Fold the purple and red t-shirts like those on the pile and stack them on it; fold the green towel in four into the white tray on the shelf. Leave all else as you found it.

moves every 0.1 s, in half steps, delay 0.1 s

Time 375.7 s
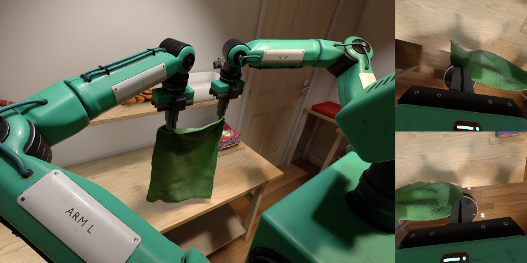C530 R529577412492599512582500557003e626521415 L486578382492599512582500557004e439544303

R510550494 L500548492500502500500
R500550508502500500500e495516513 L492550506502500500500
R491546520503500503500e487514511 L485546517503500503500
R485540525503500503500e482516512 L481540524
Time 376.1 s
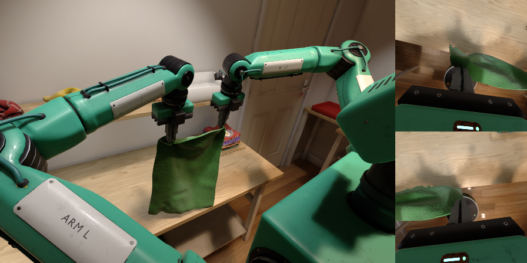C530 R530588412492599513583500556003e627524418 L486588382492599512582500557004e436549302

R480534530503500503500e478518513 L478534529503500503500
R477530535503500503500e476518513 L477530535505500503500
R474526539505500503500 L476526539505500503500
R474526537505498503500 L476526539505500503500
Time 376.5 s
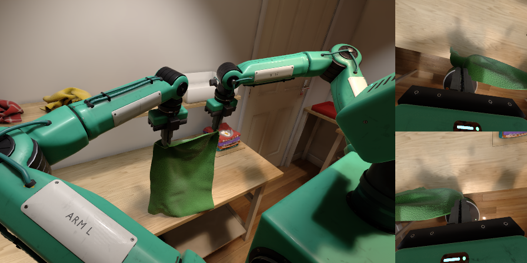C530 R525595419490598515583500556003e623527420 L480596389489598515583500556004e435553304

R474528537505500503500 L476528537505500503500
R476528537505500503500 L476528537505500503500e502514515
R476528537505500503500 L476528537507500504500e502514515
R477528535505500503500 L474526537507500504500e502516515
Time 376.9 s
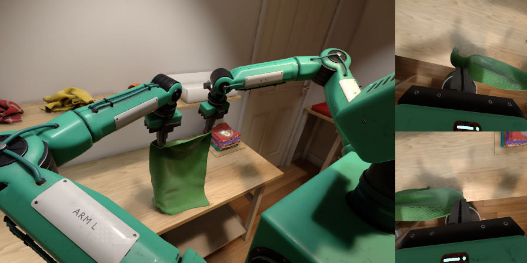C530 R519601428488598518583500556003e618531422 L475602398487598518583500556004e436557308

R475530535507500506500 L475528535507500504500
R474530537507500506500 L477530535507500504500
R476530537507500506500e475518508 L476530537507500504500
R477530535507498504500 L476530537507500504500
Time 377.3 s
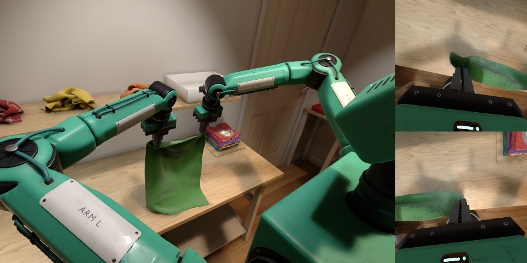C530 R513608436485596522583500556003e614535424 L469608405485596522582500557004e436560310

R477530533507498504500 L477532535507500506500
R477532533507500506500 L477532535509500506500
R477532535507500506500 L477532535507500504500
R477532535507500506500 L477532533507500504500
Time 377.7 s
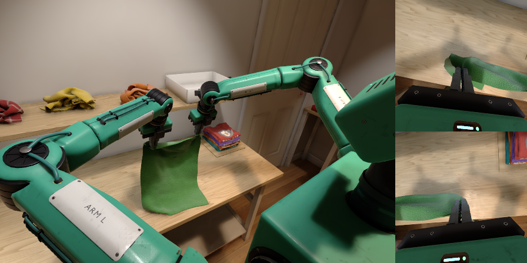C530 R508615443482595526583500556003e610539426 L464616413481595527582500557004e436564314

R477532533507500504500 L479532534507500504500e507518520
R478532531507500504500 L479532534507500504500e508514518
R480530528505500503500 L482526530505500503500e508516518
R486522523505500503500 L484522523505500503500
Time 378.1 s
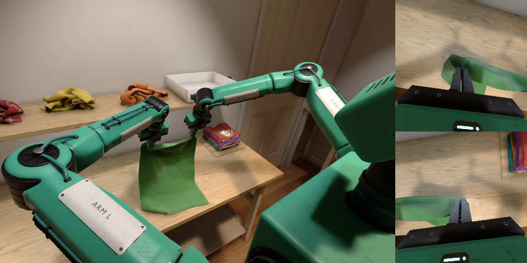C530 R503622451479593531583500556003e605544427 L459623421479593531582500557004e437568317

R493512513 L493512513
hold
hold
hold
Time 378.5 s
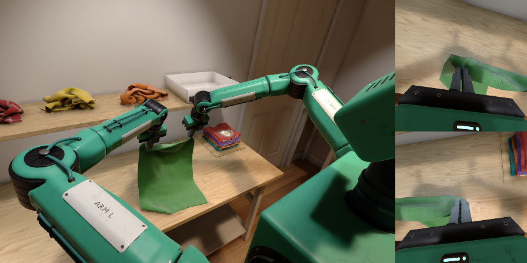C530 R501625454478592532583500556003e603546428 L457625424478592532582500557004e438570318

L500498498
hold
hold
hold
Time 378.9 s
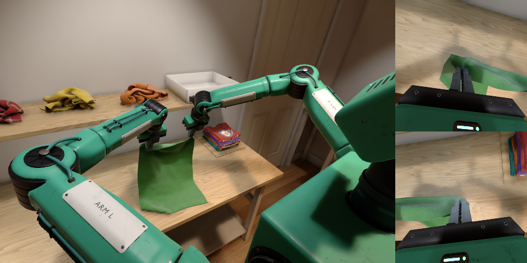C530 R501625454478592532583500556003e603546428 L457625423478592532582500557004e438570318

hold
R503496497 L503494497
R507482489498500500500 L509482488498500500500
R513464481496500499500 L516466479496500499500
R522448471495500497500e515474491 L520452470495502497500
R526442463493500494500e517472490 L523448465493500496500
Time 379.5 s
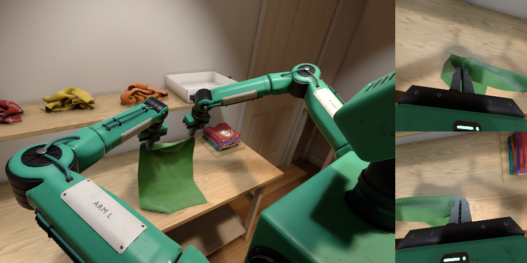C530 R502621452479593531583500556003e604545427 L458622422479593531582500557004e438568317

R526440461493500494500e517472490 L524446461493500496500
R526444463493500496500e519476490 L526446461493500496500
R528444462493500496500 L527448459493500494500
R529444458493500494500 L529450458493500494500
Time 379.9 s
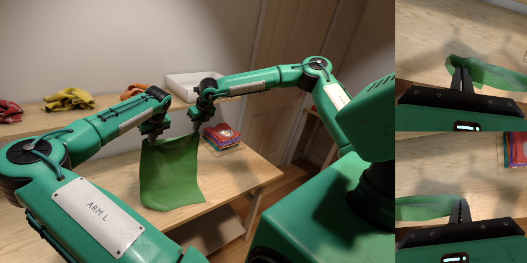C530 R508610444481595527583500556003e609538425 L463611414481595527583500556004e437563314

R529446458493500494500 L529450458493500496500
R529448458493500494500 L530452456493500496500e503472488
R529446458495500497500 L530452456493500496500
R530446456495498497500 L529450458493500496500
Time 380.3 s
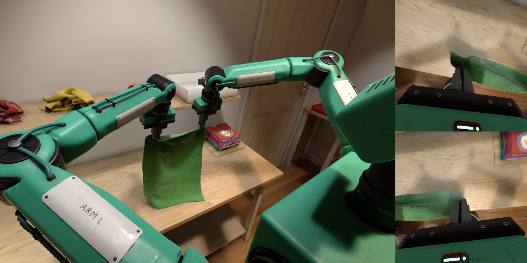C530 R514597435485597522583500556003e616531422 L470600405485596522583500556004e437556310

R530446456493500496500 L530452456493500496500
R532450456493500494500e516476486 L530456454493500496500
R533456453493500494500e517476484 L533460451495500497500
R534462447493500494500e520480487 L536468447493500496500
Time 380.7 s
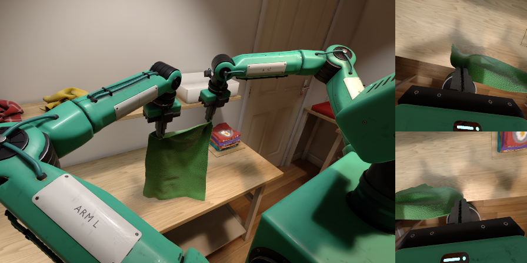C530 R520588427487598518583500556003e620527420 L475592397488598518583500556004e437553307

R540476442495500497500e523488491 L538480441493500496500
R542486441495500497500e527488492 L540490440495500497500
R542492439 L541498438497500497500
R542494439497500497500 L541498438497500497500
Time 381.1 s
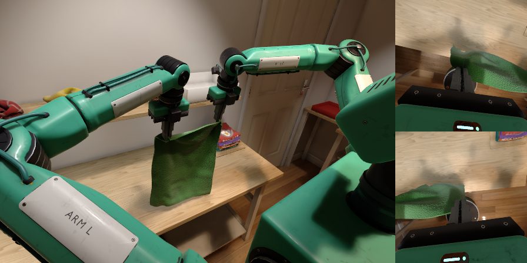C530 R527583416490598514583500556003e626523417 L483587385490599514583500556004e436550303

R542496439497500497500 L541500438497500497500
R542498441495500497500e523492491 L542502439497500497500e498492483
R540508442e521490491 L540510440e496492483
R539518444e520494493 L537518443498500500500
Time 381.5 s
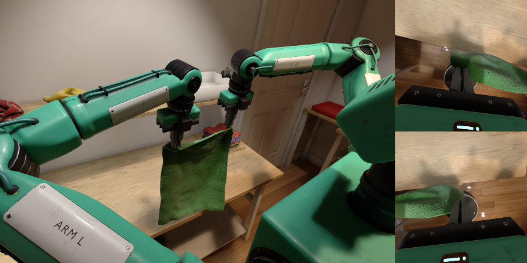C530 R537582402492599511583500556003e633521414 L493588371492599512582500557004e435548297

R533532451 L533532451
R526546461 L526546461
R517558475 L516558477
R509564488e488514514 L507566489
